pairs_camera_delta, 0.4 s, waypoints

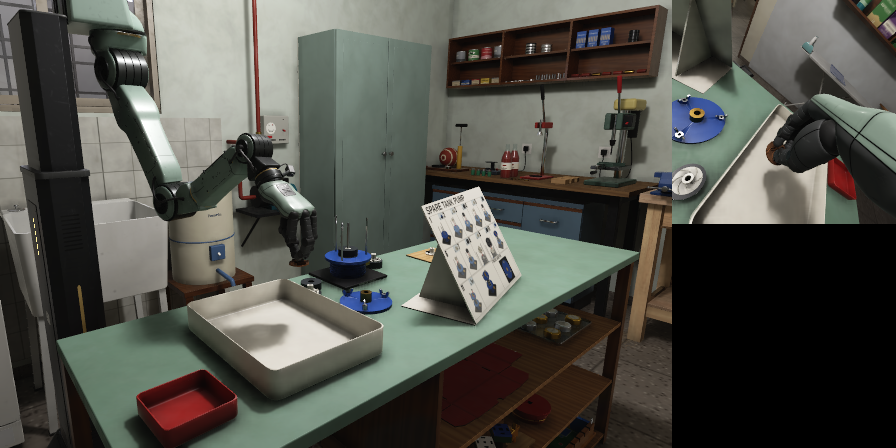R -86 62 1022, 2 98 20, 71 12 -69, 3, tips 20 45 149, 30 67 150, 7 69 150, -13 51 67. Base. Camera 457, 0 -98 -22

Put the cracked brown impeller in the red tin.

position x=-36 y=+38 z=-83 rotation rx=-1.0 ry=+7.5 rz=+1.2 grip=-3 thumb thumb_x=+1 thumb_y=+17 thumb_z=-6 index index_x=-2 index_y=-9 index_z=-3 middle middle_x=+0 middle_y=-10 middle_z=-5 ring ring_x=+0 ring_y=+0 ring_z=+0 | base forward=+0 left=+0 turn_left=+0.0
